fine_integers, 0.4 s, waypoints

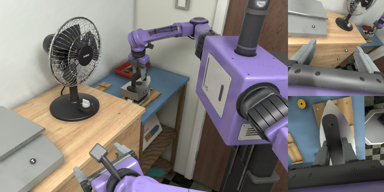R 319 -458 144, -11 -14 -99, -78 63 0, 32. L 511 301 321, 35 -87 -36, -87 -44 22, 94. Base. Camera 495 757 775, -14 -84 -52, -99 13 5
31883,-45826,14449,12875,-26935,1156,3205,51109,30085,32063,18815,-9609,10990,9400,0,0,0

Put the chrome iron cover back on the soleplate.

31927,-45845,10647,12898,-26950,1156,2203,51113,30085,32062,18812,-9609,10992,9400,-3,0,-3
